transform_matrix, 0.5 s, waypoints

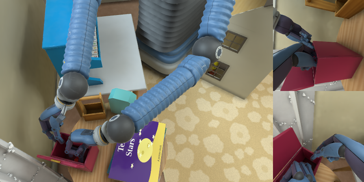R 1063 208 555, 35 39 -85, 52 -84 -17, 0, tips 16 29 145, 16 52 142, 6 36 77, -9 34 62. L 1062 293 527, 63 2 -78, -25 95 -17, 15, tips 16 -19 145, 15 -61 143, 6 -36 74, -9 -32 70. Camera 1060 572 1301, -39 -33 -86, -66 76 1
right matrix: 0.776 0.522 0.354 1.063 0.383 -0.836 0.393 0.208 0.501 -0.170 -0.849 0.555; gripper: 0.000; thumb: 0.016 0.029 0.145; index: 0.016 0.052 0.142; middle: 0.006 0.036 0.077; ring: -0.009 0.034 0.062
left matrix: -0.739 -0.246 0.627 1.062 -0.300 0.954 0.021 0.293 -0.603 -0.172 -0.779 0.527; gripper: 0.015; thumb: 0.016 -0.019 0.145; index: 0.015 -0.061 0.143; middle: 0.006 -0.036 0.074; ring: -0.009 -0.032 0.070

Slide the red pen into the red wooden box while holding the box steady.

right matrix: 0.776 0.522 0.353 1.063 0.383 -0.836 0.394 0.207 0.501 -0.170 -0.848 0.555; thumb: 0.016 0.028 0.145; middle: 0.006 0.036 0.075; ring: -0.008 0.033 0.063
left matrix: -0.739 -0.246 0.627 1.049 -0.299 0.954 0.021 0.288 -0.603 -0.172 -0.779 0.545; gripper: 0.013; thumb: 0.015 -0.020 0.145; index: 0.015 -0.061 0.142; middle: 0.006 -0.035 0.077
